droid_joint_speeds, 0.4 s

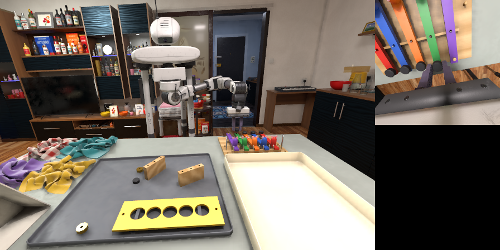R joints -109 99 86 119 80 89 4, 519 317 72, 0 0 -100, -25 -97 0, 24. Torso joints 555. Base. Camera 1324 -145 411, -92 21 -33, 23 97 -4

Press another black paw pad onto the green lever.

[0.00, -0.01, 0.03, 0.01, 0.02, -0.02, 0.00, 1.00, 0.000, 0.000, 0.000, 0.000]
